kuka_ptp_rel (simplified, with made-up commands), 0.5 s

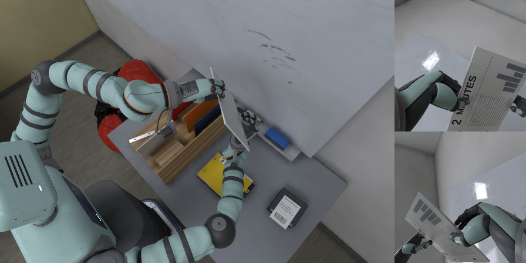R joints 83 43 -87 66 -40 -117 -34, 601 -187 1255, -27 40 88, 78 -44 44, 16, tips 13 25 104, 18 54 105, 4 54 105. L joints 139 32 -89 75 80 -60 78, 565 -134 1372, 65 -14 -75, -63 45 -63, 0, tips 14 -32 104, 19 -44 105, 4 -44 106. Torso joints 252. Base. Camera 308 -381 1872, 26 37 -89, 73 -68 -8

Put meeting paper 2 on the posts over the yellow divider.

R: PTP_REL {A1 0.25, A2 0.36, A3 0.00, A4 0.75, A5 0.04, A6 0.16, A7 -0.52}
R: GRIP(1.8)
R: SET_thumb({thumb_x 0.2, thumb_y 5.3, thumb_z 0.1})
R: SET_index({index_x 0.0, index_y -5.9, index_z 0.1})
R: SET_middle({middle_x 0.0, middle_y -7.3, middle_z 0.2})
L: SET_thumb({thumb_x 1.1, thumb_y 0.2, thumb_z 0.2})
L: SET_index({index_x 0.3, index_y 1.1, index_z 0.2})
